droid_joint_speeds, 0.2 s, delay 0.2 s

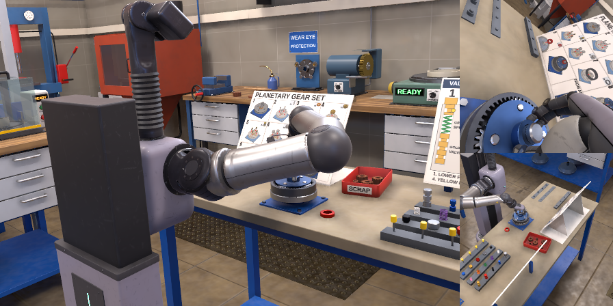R joints 148 73 43 127 -75 -53 3, 417 -148 881, 0 0 -100, 71 71 -1, 29, tips 13 18 105, 20 59 105, 6 59 105, -9 36 47. Torso joints 606. Base. Camera -599 -863 1268, 71 66 -24, 67 -74 -6

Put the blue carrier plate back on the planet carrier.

[0.00, 0.00, 0.00, 0.00, 0.00, 0.00, 0.00, 0.47, 0.000, -0.026, 0.000, 0.000, 0.027, 0.000, -0.001, 0.025, 0.000, -0.003, 0.000, 0.008, 0.000, 0.000, 0.000, 0.00]
